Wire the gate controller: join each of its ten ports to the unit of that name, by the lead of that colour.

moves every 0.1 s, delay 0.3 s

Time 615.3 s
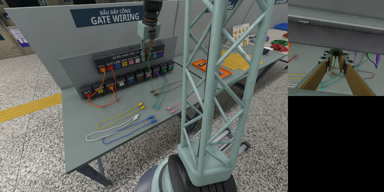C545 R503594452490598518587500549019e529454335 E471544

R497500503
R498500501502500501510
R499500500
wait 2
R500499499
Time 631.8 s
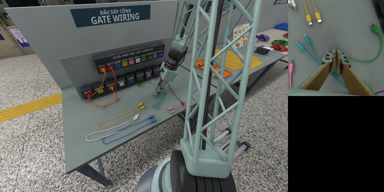C545 R527651413471596497489500599002e547467358 E471544

R500498500
R501490500
R503478500500500500504
R504465500
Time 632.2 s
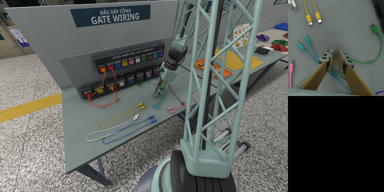C545 R527651413471596497490500599016e547467358 E471544

R504456501500501501500
R502451501499503502500
R501450500499504503500
R500450500499504503500
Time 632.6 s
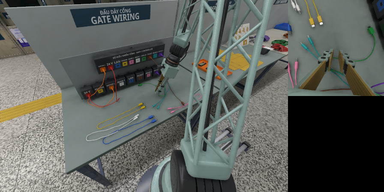C545 R528642413471596497490500599020e547462350 E471544

R499450501499503504500
R498450504499503504500
R497451510499504504500
R494454519499505504500
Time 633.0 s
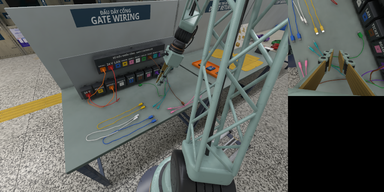C545 R529620413468595499495499600020e547453333 E471544

R492461529499505504500
R489472538499504505500
R488486544500504505500
R489505543501505505500
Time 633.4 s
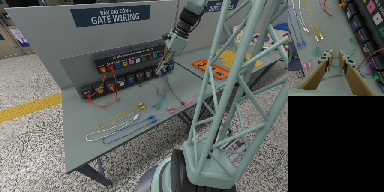C545 R528598417464593501502499600020e547449322 E471544

R490522535501506506500
R493538523502506506500
R494548513502505504500
R493549512502505504500
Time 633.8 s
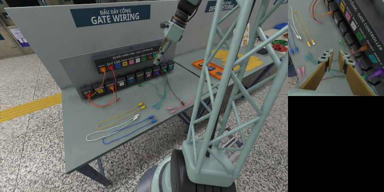C545 R524591434460592502508501600020e547453332 E471544

R491549516502505503500
R490547518502505503500
R489544518502505502500
R490540517502504502500
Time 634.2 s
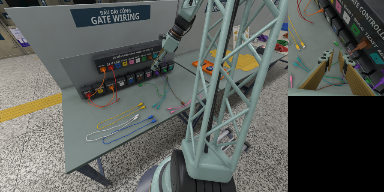C545 R520610442454589506515501599020e549460347 E471544

R491532514502503502500
R494524511501503501500
R496515507
R498507503501501500500
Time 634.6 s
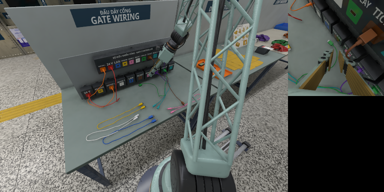C545 R516629450451587509521501598020e550469361 E471544

hold
hold
hold
R503504498500501497500
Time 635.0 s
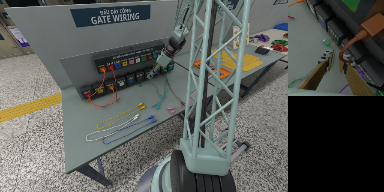C545 R514636453450586511523501597021e549474367 E471544

R506508497499502493500
R508514496497503490500
R508519496497504488500
R503524498498503490500
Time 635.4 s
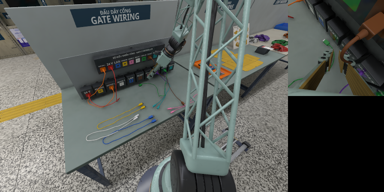C545 R515637453452587512524500597021e549473367 E471544

R499525499498502493500
R498522500
R496515500
R497508501
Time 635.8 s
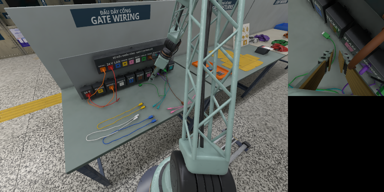C545 R518644451464593511528500596021e545474368 E471544

hold
R500501500500500499490
R500501500500500499480
hold
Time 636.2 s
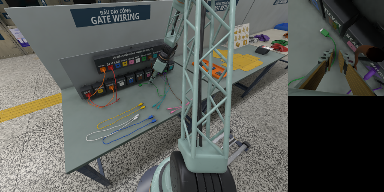C545 R516651451467594510529500596020e543478372 E471544

hold
hold
hold
R501493497
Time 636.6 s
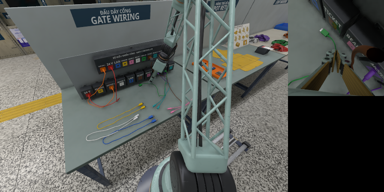C545 R516651452467594510529500596003e542478372 E471544

R504486492500501500500
R510480483500504500500
R515480475500507500500
R519486466499511500500
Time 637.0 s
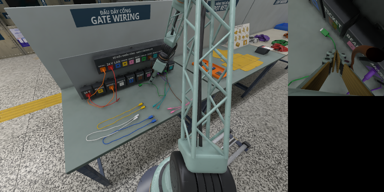C545 R517650451467594510529500596002e543477371 E471544

R522495462499514500500
R523501461498515499500
R522503462498514499500
R516511471498511499500
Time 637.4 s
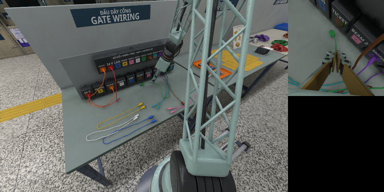C545 R523643441468594515540499592002e546468359 E471544

R511519481498507499500
R505520490
R503515495
R501508499
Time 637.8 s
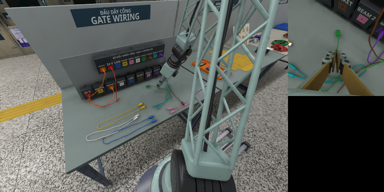C545 R532644425471593522558499581002e549462350 E471544

R500503500
hold
hold
hold
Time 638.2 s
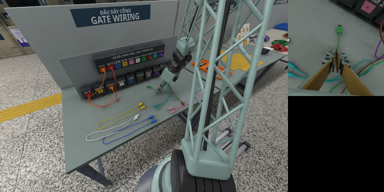C545 R533651422473594520560500580002e550465354 E471544

hold
hold
R500499501
hold
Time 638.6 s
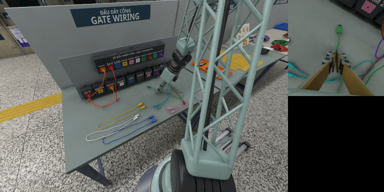C545 R533651422473594520560500580002e550465354 E471544

hold
hold
R500500500500500500514
hold
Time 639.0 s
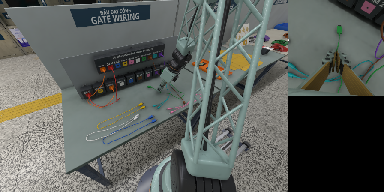C545 R533650423473594520560500580002e550465354 E471544

hold
hold
hold
hold
R501495499
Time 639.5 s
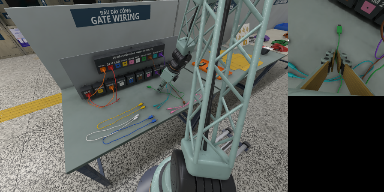C545 R533650423473594520560500580013e550465354 E471544

R502486498
R503473498500500500513
R504463498
R503455497499499499500
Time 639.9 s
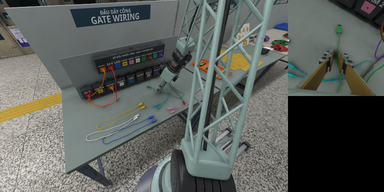C545 R533650422473594520560500580016e550464353 E471544

R502452498499498499500
R499451500499497499500
R498451502498497499500
R493451506498497499500
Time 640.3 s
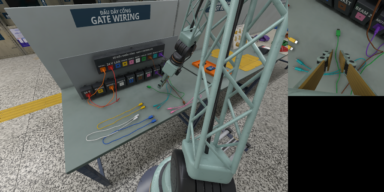C545 R535634421473594520560500580029e549456339 E471544

R488454510498497499500
R481458515498497499500
R475462520499497499500
R469470524499496499500
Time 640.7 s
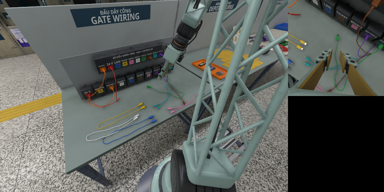C545 R534612422475595518557499582029e546449323 E471544

R465481527499496499500
R467501526499496499500
R476526519499496499500
R486544511499496500500
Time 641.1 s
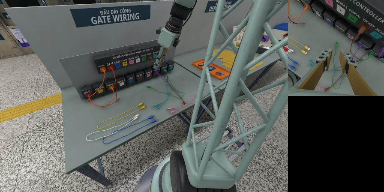C545 R524595430477596515553499585029e541448320 E471544

R494551505500496500500
R498550501501497500500
R499550500501498499500
R500547499500498499500
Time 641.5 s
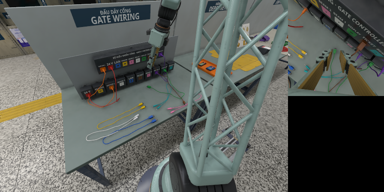C545 R514604438480597510548501588029e537453333 E471544

R499540499500498499500
R500531499
R500523500500499499500
R500513500
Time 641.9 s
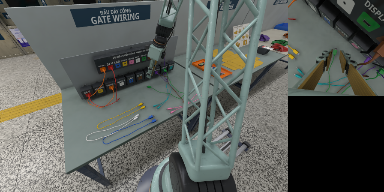C545 R513625439480598509544501590029e535460347 E471544

R500505500
hold
hold
hold
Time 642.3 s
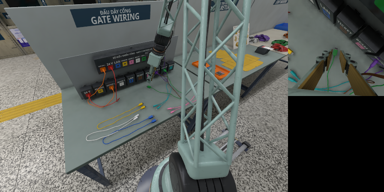C545 R513636439481598508542501591029e534464354 E471544

R500511498500504500500
R501523497500507500500
R502530498501507500500
R502529497501506500500
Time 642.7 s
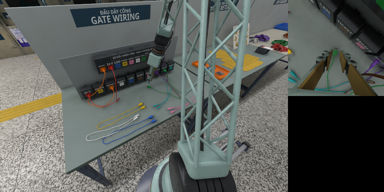C545 R513636439481598508542500591029e534464354 E471544

R502523498
R502514499500501500500
R501507499
hold
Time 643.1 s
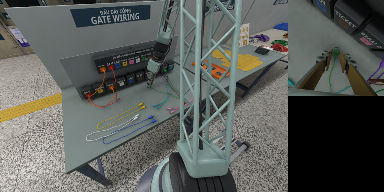C545 R514647437482598511551500586029e534469360 E471544

hold
R500501500500500500471
hold
hold
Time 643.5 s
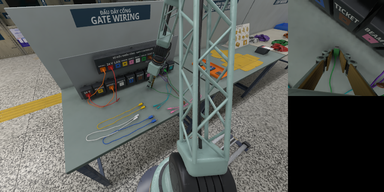C545 R514651437482598511552500585029e534470363 E471544

hold
hold
hold
hold
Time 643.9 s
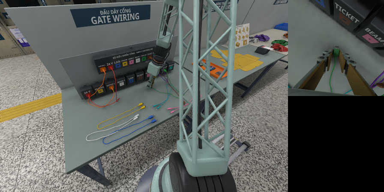C545 R514651437482598511552500585020e534470363 E471544

hold
R501491499
R502480498
R502467496500503500500
R501460497500505500500
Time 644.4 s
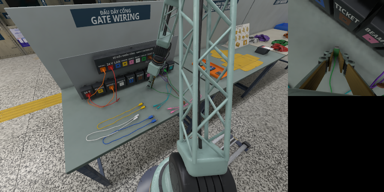C545 R514651437482598511552500585019e534470363 E471544

R500453498499508499500
R499452501499511500500
R499452502499512500500
R500451502500512500500
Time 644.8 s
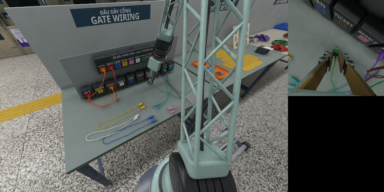C545 R515638436482598512555499583019e535463352 E471544

R499451502499513500500
R499451502499513500500
R498452502499513500500
R497453502500512500500
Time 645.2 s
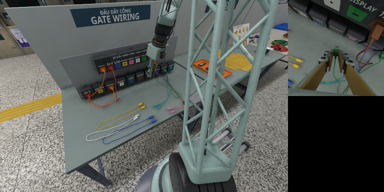C545 R515617436485598515569499572019e535455336 E471544

R493463505500511500500
R488477509500510500500
R485498517
R485512521
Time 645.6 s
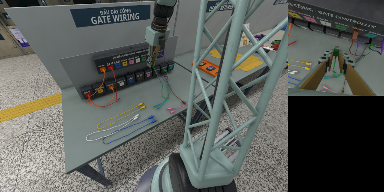C545 R514596437488598518582499557019e534449323 E471544

R488515520500500501500
R492508514
R496502507
hold
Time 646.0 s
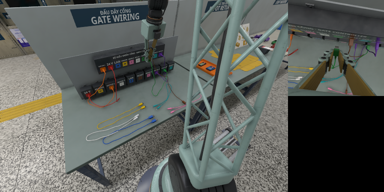C545 R509592443491598518587499550019e532451326 E471544

hold
hold
R500501500
hold
